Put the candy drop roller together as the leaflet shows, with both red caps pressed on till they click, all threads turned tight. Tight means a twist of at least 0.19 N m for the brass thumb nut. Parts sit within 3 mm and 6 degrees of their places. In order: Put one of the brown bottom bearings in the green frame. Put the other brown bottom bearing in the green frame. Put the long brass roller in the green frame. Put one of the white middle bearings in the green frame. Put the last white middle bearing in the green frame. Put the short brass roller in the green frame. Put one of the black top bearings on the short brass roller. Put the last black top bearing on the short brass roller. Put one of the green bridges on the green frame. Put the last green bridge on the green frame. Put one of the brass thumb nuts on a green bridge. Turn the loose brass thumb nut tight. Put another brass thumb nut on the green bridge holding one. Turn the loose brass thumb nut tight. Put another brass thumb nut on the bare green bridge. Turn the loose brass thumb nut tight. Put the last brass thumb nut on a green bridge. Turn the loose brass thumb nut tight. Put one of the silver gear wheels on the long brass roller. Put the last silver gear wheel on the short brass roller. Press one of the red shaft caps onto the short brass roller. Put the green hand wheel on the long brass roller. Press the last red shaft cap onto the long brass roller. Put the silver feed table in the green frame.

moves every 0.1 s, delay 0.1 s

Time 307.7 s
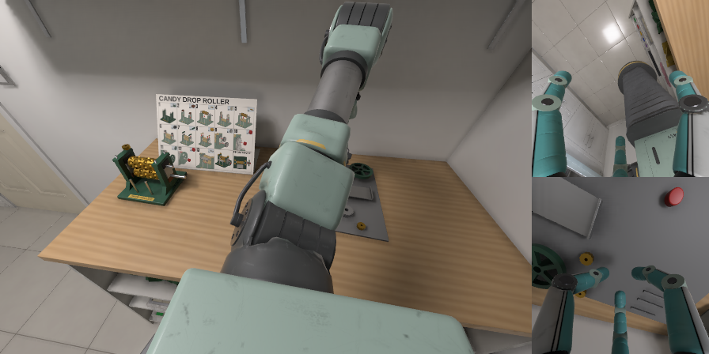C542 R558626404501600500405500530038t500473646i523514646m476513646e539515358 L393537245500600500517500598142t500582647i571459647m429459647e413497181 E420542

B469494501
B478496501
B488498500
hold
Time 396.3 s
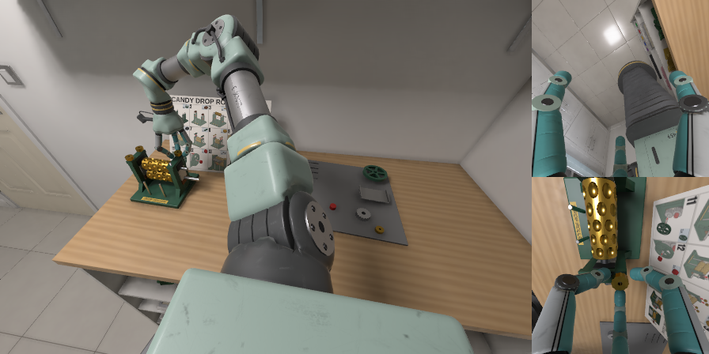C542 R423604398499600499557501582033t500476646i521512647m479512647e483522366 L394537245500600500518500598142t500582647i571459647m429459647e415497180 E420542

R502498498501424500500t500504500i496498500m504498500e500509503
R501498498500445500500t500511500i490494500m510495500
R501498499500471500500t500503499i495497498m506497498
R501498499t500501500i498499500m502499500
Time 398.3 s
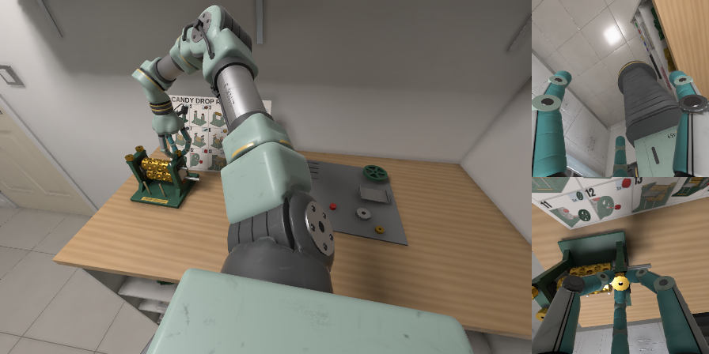C542 R423605398500600500557500418019t500483646i515509646m485508646e480518364 L394537245500600500518500598142t500582647i571459647m429459647e415497180 E420542

R502498499500580499500
R502498499500580499500
R502498499500580500500
R502497498500580500500
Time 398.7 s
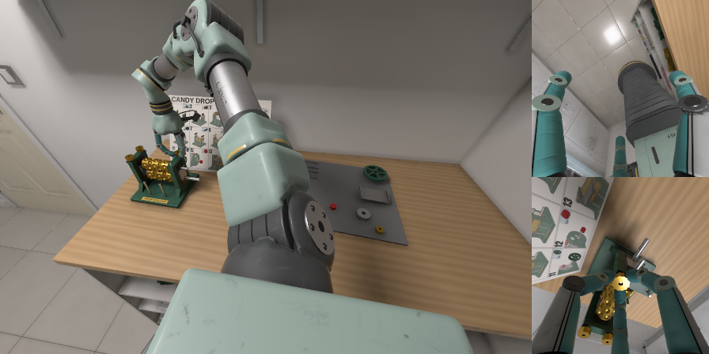C542 R423605398501600499471500404019t500483646i515509646m485508646e476516362 L394537245500600500518500598142t500582647i571459647m429459647e415497180 E420542

R502498498500580500500
R502497498500580500500e486497493
R501498498500580500500
R501497498500580500500
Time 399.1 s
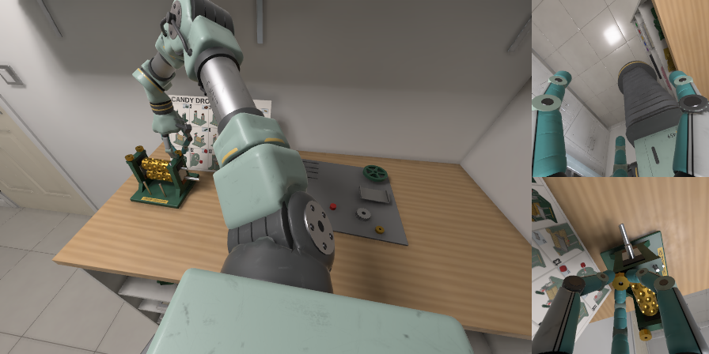C542 R423605398500600499408500462019t500483646i516509646m485508646e473513358 L394537245500600500518500598142t500582647i571459647m429459647e415497180 E420542

R501498498500580500500
R501497498499580500500
R501497498499576500500
R501497498500556500500
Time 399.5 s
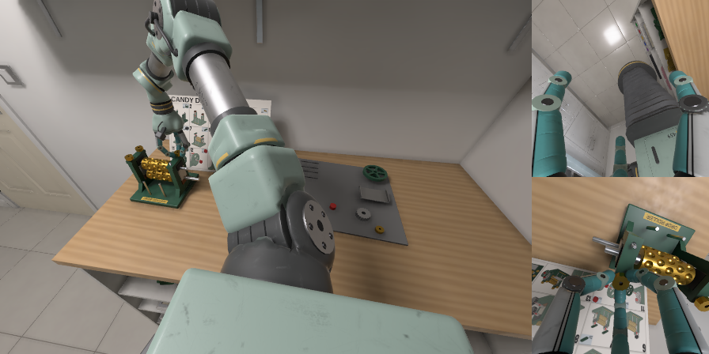C542 R423605398500600499412500548019t500483646i516508646m485508646e468511355 L394537245500600500518500598142t500582647i571459647m429459647e415497180 E420542

hold
hold
Rt500511495i486491493m513493493
hold
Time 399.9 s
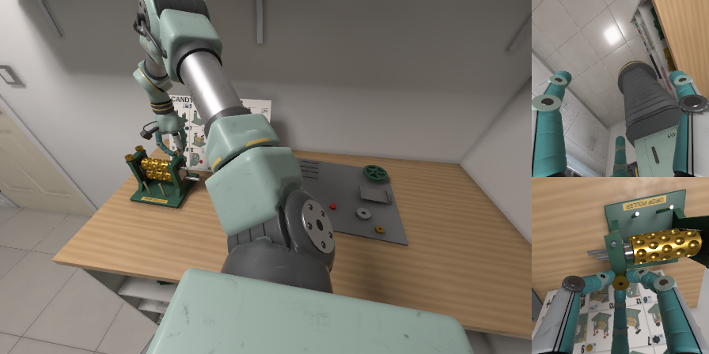C542 R423605398499600499436500577019t500483646i516508646m485508646e465510352 L394537245500600500518500598142t500582647i571459647m429459647e415497180 E420542

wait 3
R500497498
Rt500513494i484490491m515492492
Rt500515492i482489489m517491490
Rt500517492i480488488m519490489
hold
hold
Rt500508496i490494495m510495495
R500497498500499500500t500500499i500499500m501500500
R500497498500498500500t500498500i501501500m499501500
R500497498500493500500t500498500i502501500m498501500
R501498498500473501500t500497500i503502500m498502500
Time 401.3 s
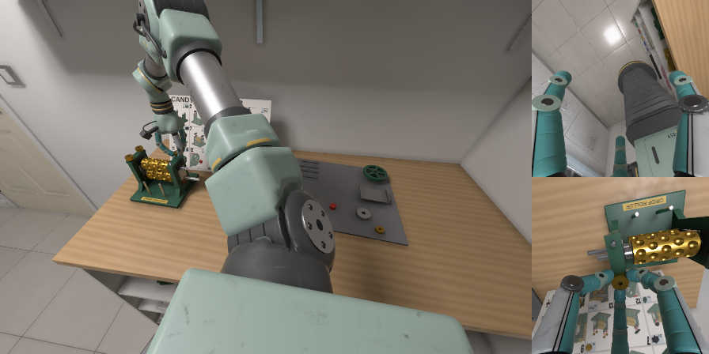C542 R423604398499600499435501576022t500480647i516509647m483509647e464510352 L394537245500600500518500598142t500582647i571459647m429459647e415497180 E420542

R501498499500450501500t500496500i504503500m497503500
R502499499500431501500t500496500m497503499
R502499499501423500500t500498500
R502498499501421500500m499501500
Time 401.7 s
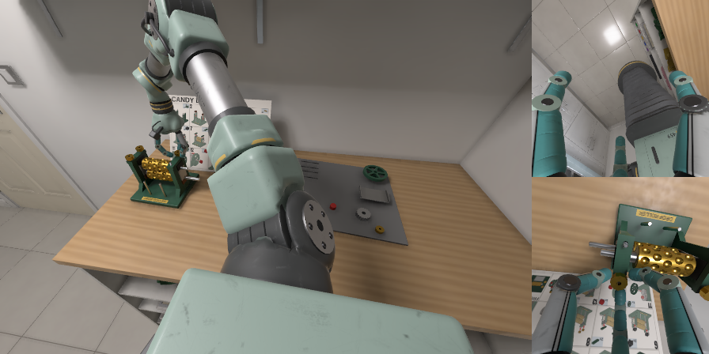C542 R423604398499600498410500543031t500476647i520512647m480511647e468511355 L394537245500600500518500598142t500582647i571459647m429459647e415497181 E420542

R501498498501420500500i501500500
R501498498500420500500
R501498498500420500500
R501498499500420500500
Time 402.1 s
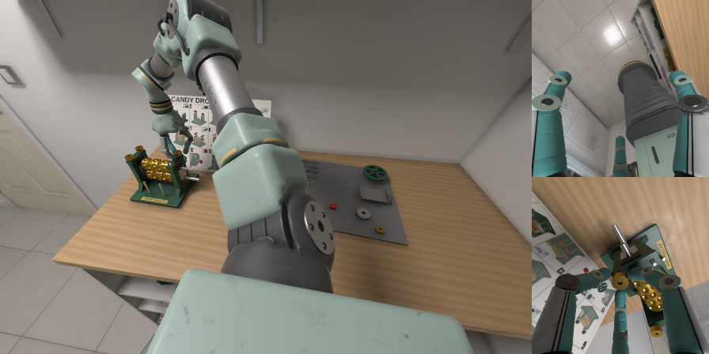C542 R423604398500600499410500457033t500475647i521512647m479512647e472513358 L394537245500600500518500598142t500582647i571459647m429459647e415497180 E420542

R501498499501420501500
R501498499501420501500
R502498498500420501500
R502498498500420500500
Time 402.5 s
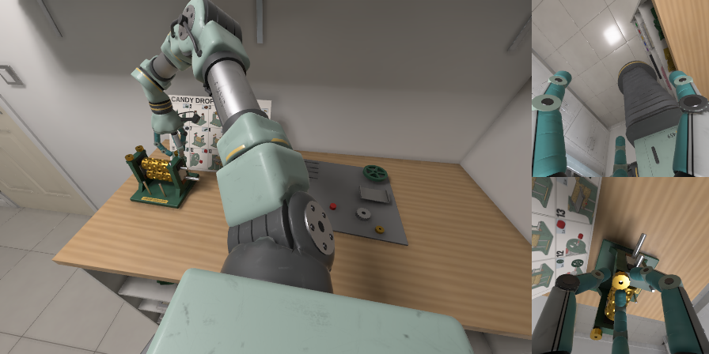C542 R423604398500600499476500403033t500475647i521512647m479512647e476516361 L394537245500600500518500598142t500582647i571459647m429459647e415497180 E420542

R501498498500420500500
R501499498501420500500
R501499498501420501500
R502499498501420501500
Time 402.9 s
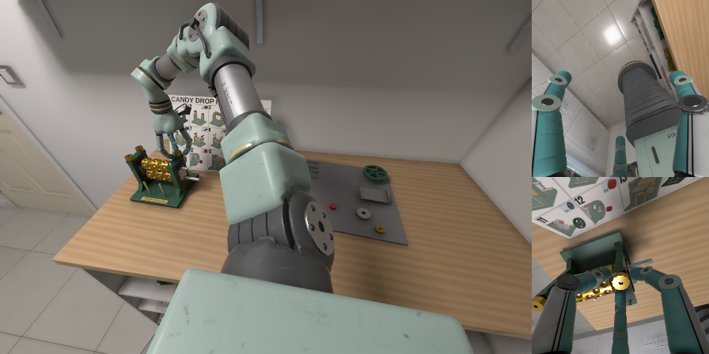C542 R422604398500600500561500420033t500475647i521512647m479512647e478518363 L394537245500600500518500598142t500582647i571459647m429459647e415497180 E420542

R502498499500420501500
R502498499500420500500
R501498499500420500500
R501498498501420500500
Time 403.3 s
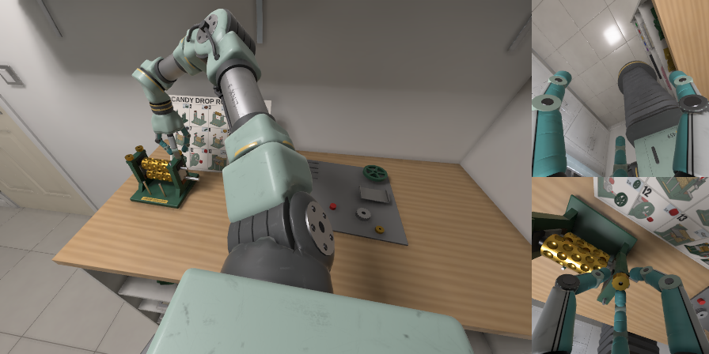C542 R423604398499600500600501497033t500475647i521512647m479512647e481520365 L394537245500600500518500598142t500582647i571459647m429459647e415497180 E420542

R501498498501420501500
R501498498500420501500e503511505
R502498499500420501500
R502498499500420500500
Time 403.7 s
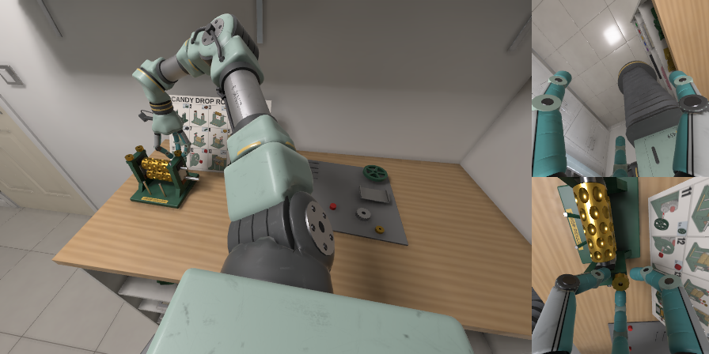C542 R423604398499600500566501576033t500475647i521512647m479512647e483522366 L394537245500600500518500598142t500582647i571459647m429459647e415497180 E420542

R502498499500424500500t500505500i496498500m504498500
R501498498501445500500t500512500i490495500m510494500
Rt500507498i491495497m508495497
R501498498500490500500t500501500i497499500m502498500
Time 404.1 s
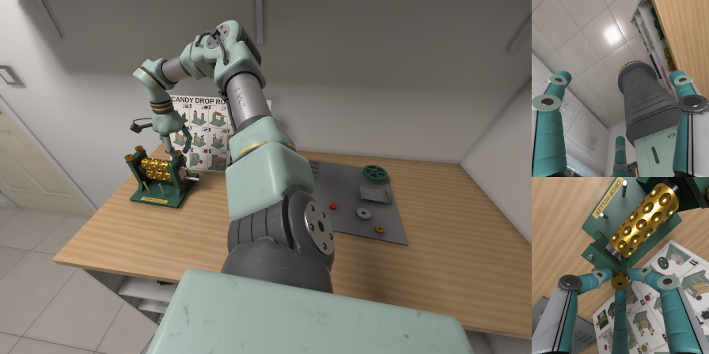C542 R423604398499600499488501599025t500480647i518510647m482511647e484524367 L394537245500600500518500598142t500582647i571459647m429459647e415497180 E420542

Rt500508497i493495496m509495496
Rt500518492i481488489m521488488
Rt500526486i471482479m531483478
Rt500527484i470481477m531482476
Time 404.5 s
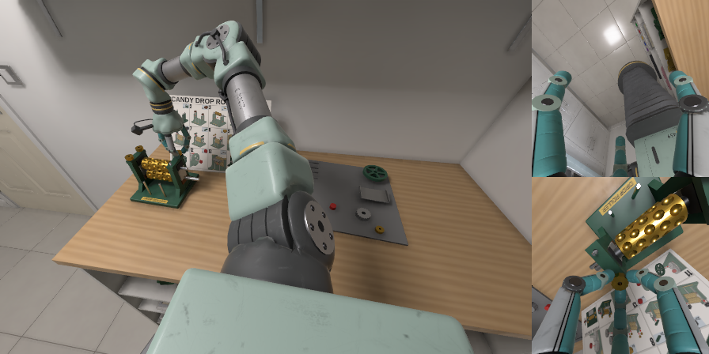C542 R423604398499600499480501598019t500483647i514509646m485509647e484524367 L394537245500600500518500598142t500582647i571459647m429459647e415497180 E420542

Ri471481478m530482477
Ri472481478
R501497498501502500500t500526485
R501497498500515500500
R501497498500537500500
R501497498500557500500
